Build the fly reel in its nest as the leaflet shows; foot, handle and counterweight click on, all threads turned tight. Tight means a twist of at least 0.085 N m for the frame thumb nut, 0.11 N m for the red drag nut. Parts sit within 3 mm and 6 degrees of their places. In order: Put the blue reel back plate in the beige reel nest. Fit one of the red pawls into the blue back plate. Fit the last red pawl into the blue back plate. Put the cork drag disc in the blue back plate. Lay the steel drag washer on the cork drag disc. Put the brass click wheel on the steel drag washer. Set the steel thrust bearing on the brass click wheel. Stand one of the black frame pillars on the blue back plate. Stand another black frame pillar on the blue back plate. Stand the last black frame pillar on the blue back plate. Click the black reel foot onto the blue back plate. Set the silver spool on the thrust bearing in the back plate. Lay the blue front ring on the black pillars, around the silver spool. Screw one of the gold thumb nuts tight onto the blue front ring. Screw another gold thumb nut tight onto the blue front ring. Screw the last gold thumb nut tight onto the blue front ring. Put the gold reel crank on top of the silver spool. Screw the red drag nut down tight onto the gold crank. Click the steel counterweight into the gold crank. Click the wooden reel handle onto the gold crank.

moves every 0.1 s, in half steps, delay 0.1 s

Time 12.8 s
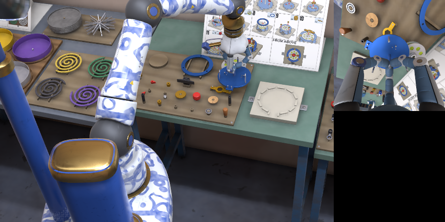C546 R524811589499600500536500593003t500492632i509505632m492505632e462716547

R591520441500500498500
R589522443
R583520447
R570516456
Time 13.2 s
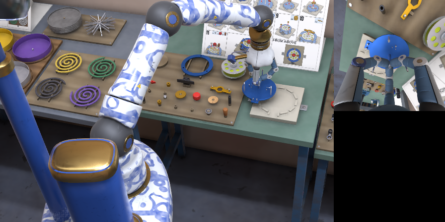C546 R543816577499600500536500593003t500492632i509505632m492505632e476721544

R549510468
R530506480
R515502491
hold
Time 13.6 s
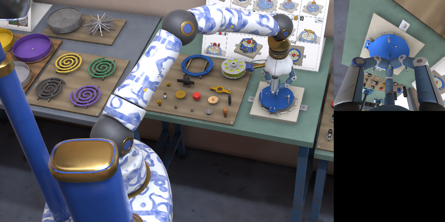C546 R554818570499600500536500593003t500492632i509505632m492505632e484726541

R500498500
hold
hold
hold
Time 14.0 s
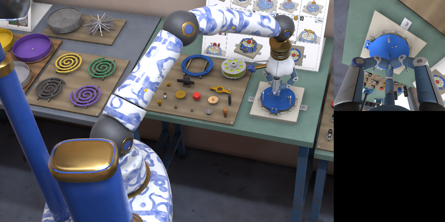C546 R555819570500600500536500593003t500492632i509505632m492505632e485726541

hold
R498502502
R498504502502500498500
R498506502
R498506502
R500508500502500500500
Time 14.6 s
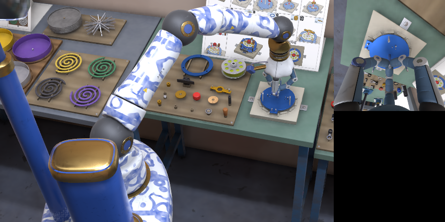C546 R555820570501600501536499593003t500492632i509505632m492505632e484726541

R500508500
R500506498
R500504500
R500502500
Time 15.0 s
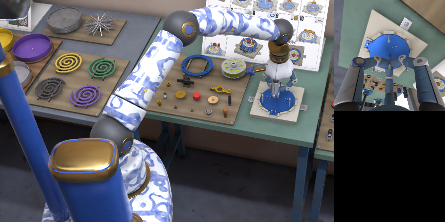C546 R555822570501600502536498593003t500492632i509505632m492505632e485726541

hold
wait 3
R500500500
hold
hold
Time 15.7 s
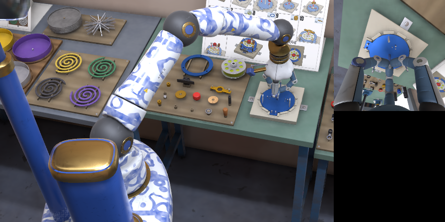C546 R555822570501600502536498593003t500492632i509505632m492505632e485727541

R498500500
hold
Rt500509494i488492490m512493490
Rt500503498i495497497m505497497
R500500500500502500500t500499500i501500500m499500500
Rt500498500i501501500
Rt500498500i502501500m498501500
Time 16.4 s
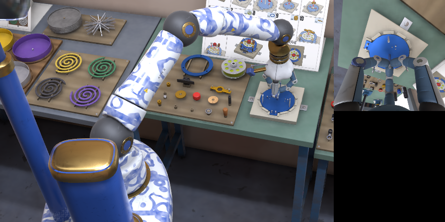C546 R555822570501600502537498593004t500491632i509506632m491505632e485727541

Rt500498500i502501500
Rt500494500i505503500m495503500
Rt500494500m495503500
Ri503501500m496502500
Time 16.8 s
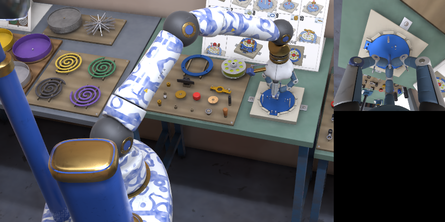C546 R555822570501600502537498593012t500486632i513508632m488507632e485727541

R500492500
R498480500t500499500i501500500m499501500
R492464501500504500500t500498500m499501500
R482450502500510500500e474474502
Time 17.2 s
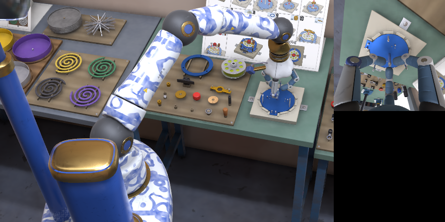C546 R554820570501600502537498593018t500483632i515508632m485509632e484726541

R457456506500526500500
R427476514500544502500
R398492519500562504500
R378498524500576504500
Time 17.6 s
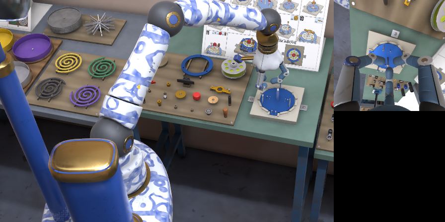C546 R543812572501600502558498582020t500481632i515509632m485509632e475719542

R367500525500580504500e392462519
R363502525500582504500
R363502525498582504500
R363500525498582504500
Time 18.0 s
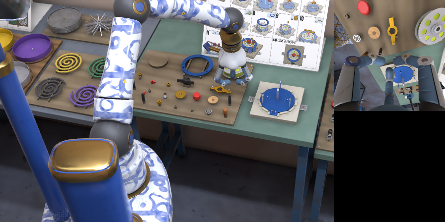C546 R520812576501600502590498543020t500481632i515509632m485509632e454710545

R365500525500582504500
R363502525500582504500e392496497
R365500525498582504500
R365502527498582504500
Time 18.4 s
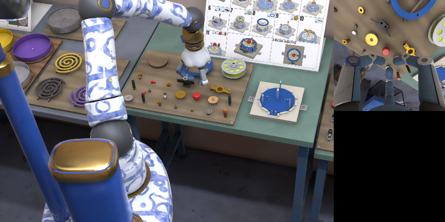C546 R488812582501600501598500478020t500481632i515509632m485509632e432707544

R365508525498582502500
R365518525498582502500
R374534523500578502500e405536490
R386550520500570502500e416546497
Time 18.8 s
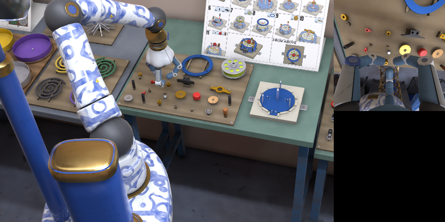C546 R460815587501600500569499427020t500481632i515509632m485509632e410709541

R412548515500554502500e438540501
R443534509500536502500e464528501
R471518506500520502500
R490508503
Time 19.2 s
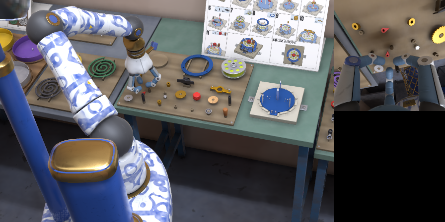C546 R444823590501600500540499408020t500481632i515509632m485509632e395717541

hold
hold
hold
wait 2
R500504500
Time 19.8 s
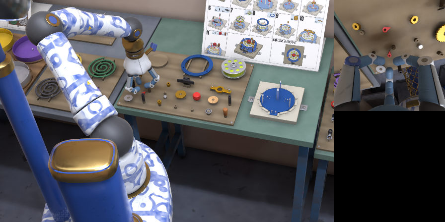C546 R443824590500600500539500408020t500481632i515509632m485509632e395718541

R500510500
R500520500
R502528500
R502532500
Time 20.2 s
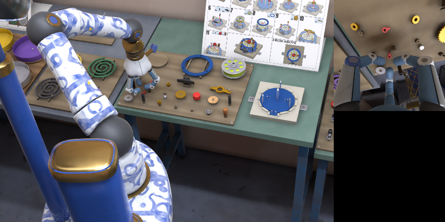C546 R443826590500600500538500408020t500481632i515509632m485509632e395719542

R502530500t500503500i498499500m502499500
R502522500t500505500i496498500m504498500
R502514500
Rt500504500i496498500m504497500
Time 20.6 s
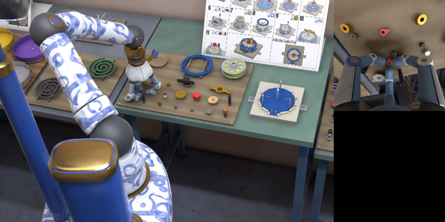C546 R444832590500600500538500408017t500484632i514508632m486508632e396722545

Rt500504500i496498500m504497500
Rt500504500i496498500m504497500
Rt500504500i496498500m504498500
Rt500500499i498499498m502499498
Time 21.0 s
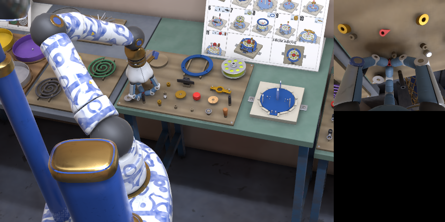C546 R444833590500600500539500408007t500488633i510506633m490506633e396722545

Rt500502498i496497497m504497496
Ri496497496
Rm504498497
Ri497498497
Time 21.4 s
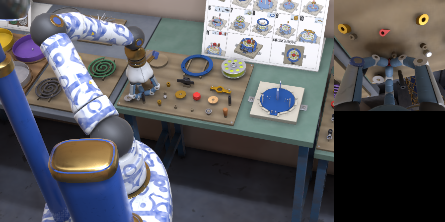C546 R444833590500600500539500408006t500488632i510505632m491505632e396722545

Rm503499498
Rm503498498
hold
hold
R500492500
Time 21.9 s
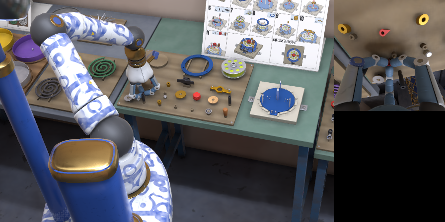C546 R444833590500600500539500408006t500488632i510505632m491505632e396722545

R500482498
R504466496
R514450497500496500500
R535436495500486500500e517466483
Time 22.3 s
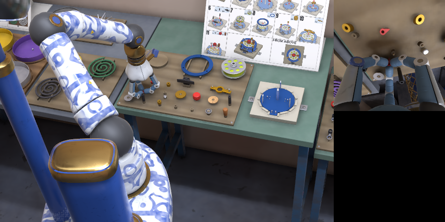C546 R444829590500600500539500408006t500488632i510505632m491505632e396720543

R555430489500478500500e529464488
R576436484500470500500
R590448482500464500500
R600466482500462500500
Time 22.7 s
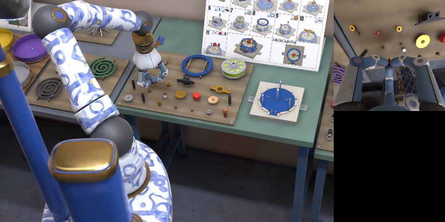C546 R454816588500600501552501414006t500488632i510505632m491505632e402712541

R602480481498460498500
R602490481498460498500
R600496480500460498500
R598500482500462498500e569504520
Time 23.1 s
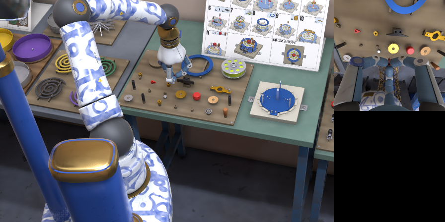C546 R475811584500600500574500432006t500488632i510505632m491505632e417708543

R598500482500460498500e569508518
R600500480500460500500e573510514
R600498480500460500500t500503498m502498499e575510510
R600498480502462498500e576510508
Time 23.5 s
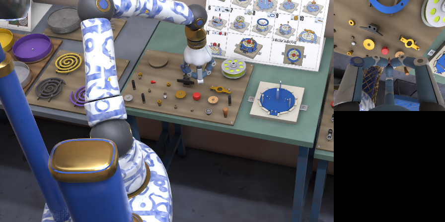C546 R496811580499600500590500456006t500488632i510505632m491505632e433710547

R600498480502460498500
R600500480500460498500
R600500480500460498500
R600498480500462498500
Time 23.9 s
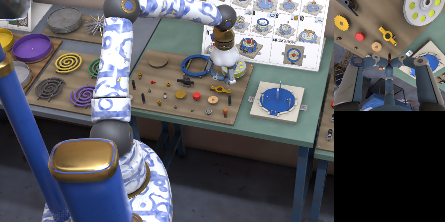C546 R517811576499600500599501484006t500488632i510505632m490505632e449713549

R600498480500460498500
R598498482502460498500
R600500480502460498500
R598502480500462498500
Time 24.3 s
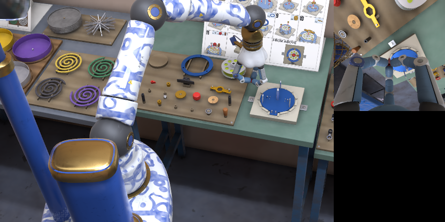C546 R537811573499600499599501513006t500488632i510505632m490505632e466718547

R596508480500462498500e578550484
R584524483502468498500
R567542488502474498500
R543554494500484498500
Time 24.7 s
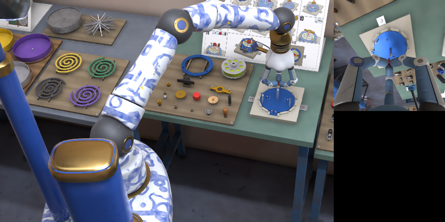C546 R557813569499600500592501538006t500488632i510506632m490505632e483728544

R522558498500492498500
R506546501502496498500
R502528500
R500512502
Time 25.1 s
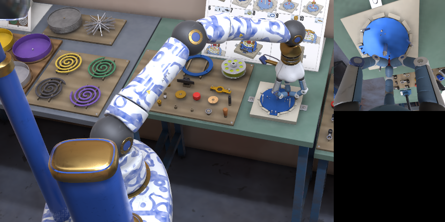C546 R563824568500600500589500546006t500488632i510506632m490505632e489737543

hold
R498500500
hold
R500500500
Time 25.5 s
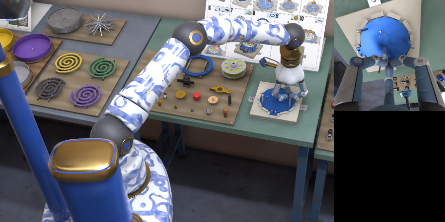C546 R563826568500600500589500546006t500488632i510506632m490505632e489737543

hold
hold
hold
R500500500500486502500t500503497i498497498
R500500498501472506500
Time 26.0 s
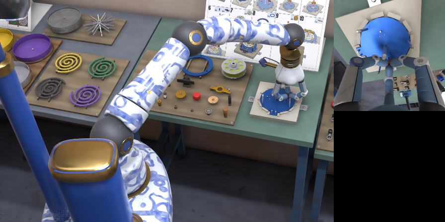C546 R563826568500600500588500547006t500488632i510506632m490505632e489737543

R502502498501468506500
R502504500502474504500
R500508500502480504500
R500508500502486502500
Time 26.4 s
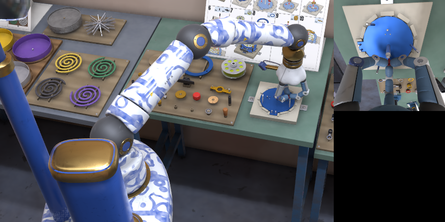C546 R563826568496600501577502564006t500488632i510505632m490505632e492738541

R500510498
R500508500
R500508500
R500506500
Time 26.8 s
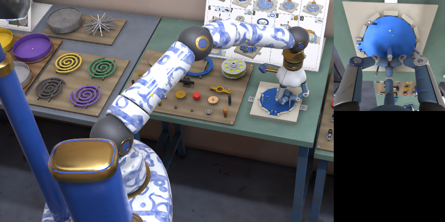C546 R563828568495600502574502567006t500488632i510505632m490505632e493739540

hold
R500504500t500502499i499498499m501499499
hold
hold
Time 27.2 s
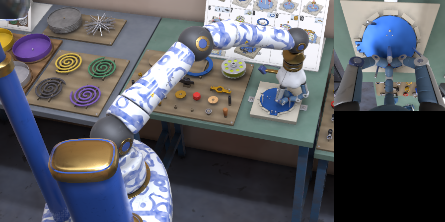C546 R563829568495600502574502567007t500488632i510505632m490505632e493740540

hold
Rt500501499i499499499
R500500500500498500500t500500499i499500500m500500501
Rt500499500i501501500m499501500
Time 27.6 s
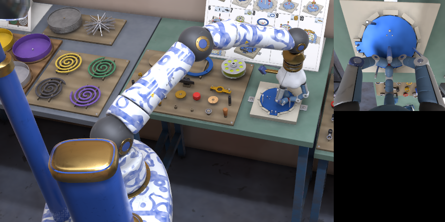C546 R563830568495600502574502567007t500488632i510505632m490505632e493740540

Rt500498500i502501500m498501500
hold
Rt500498501i502501501m497502500
R500498500i502501501
R500488500
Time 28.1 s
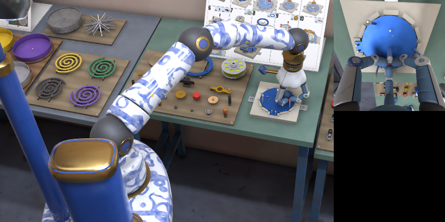C546 R563830568495600502573502568011t500486632i512506632m489506632e493740540

R498476500t500497500i503502500m498502500
R492454501500494500500t500496500i503503500m497502500
R482438504500486500500
R457438514500466500500e459446509
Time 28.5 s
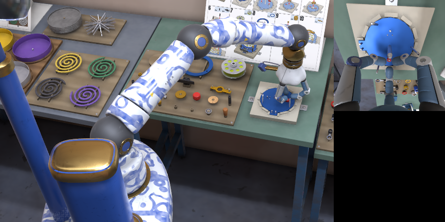C546 R562825568495600502573502569017t500483632i514508632m486508632e492737540

R430450522502446500500e441436513
R405470532502428498500
R388486539502414498500
R380496540502406498500
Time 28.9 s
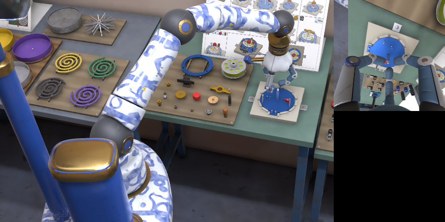C546 R549814572496600502544500590021t500482632i516509633m484509632e481723542

R376500542500404498500
R376500542500404498500
R378500542500406498500
R380500540502406498500
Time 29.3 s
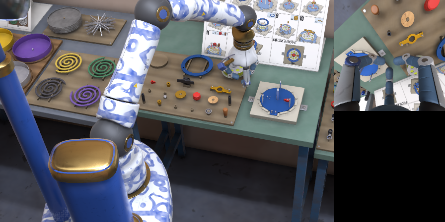C546 R524814581497600501477498597021t500482632i516510633m484509632e466711540

R378500540502404498500
R378500540500406498500
R378500540500406498500e452482496
R378502540500406498500
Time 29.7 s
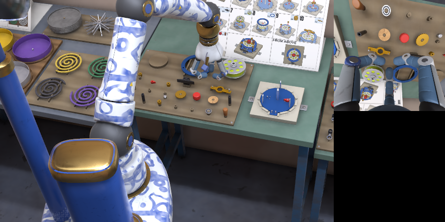C546 R498814589498600501420498560021t500482632i516510633m484509632e456704537

R378508540500406498500
R380524540500406498500
R382540540500408498500
R391554537500416500500
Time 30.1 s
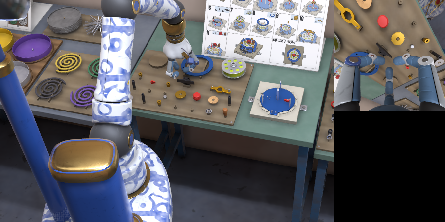C546 R473816597500600500400500496021t500482632i516510633m484509632e448702538

R403558532500426500500
R434546523500448500500
R459528515500468500500
R481512506502486500500
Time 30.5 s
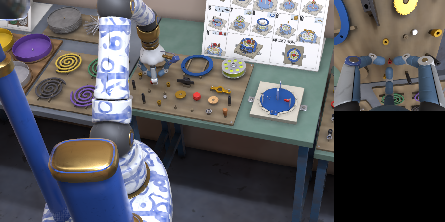C546 R454827603500600499416500446021t500482632i516510633m484509632e444708545

R494504501
R500500500500500500500
hold
R500500500500500500500
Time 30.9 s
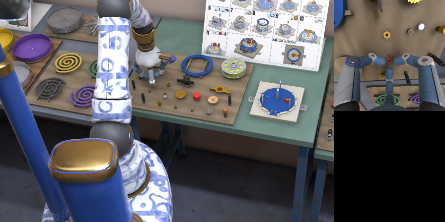C546 R451829604500600500420500441021t500482632i516510633m484509632e443709546

hold
hold
R502504498
R502508498
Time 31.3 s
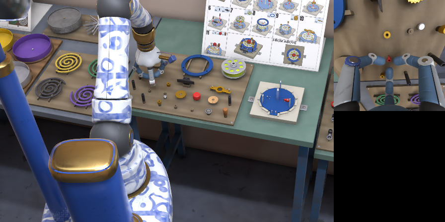C546 R451829604500600500420500441021t500482632i516510633m484509632e443709546

R500516500
R500520500t500503500i498498500m502499500
R500516500t500505500i496497500m504497500
R500510500i496497500
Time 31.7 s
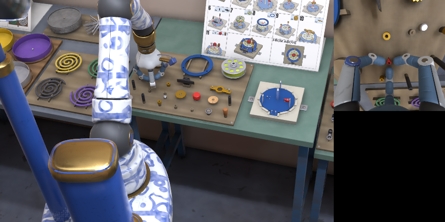C546 R451832604500600500420500441020t500482632i515509633m484509632e444710547

R500506500t500504500i496497500m504497500
Rt500504500i495497500m504498500
Rt500504500m504498500
Rt500499500i499500500m501500500
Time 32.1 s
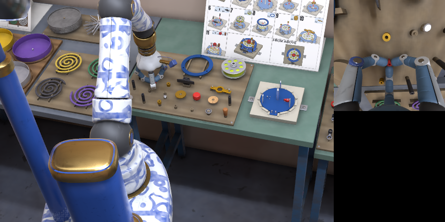C546 R451833604500600500420500441009t500487632i511506633m489506633e444711548

Rt500501498i497499497m503498497
Rt500502498i496498496m505498496
Rt500503498
hold
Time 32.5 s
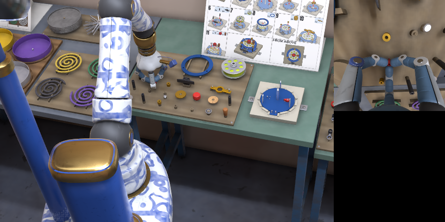C546 R451833604500600500420500441007t500488632i510505632m490505632e444711548

Rt500503499i496498498m504498498
hold
hold
R504492498
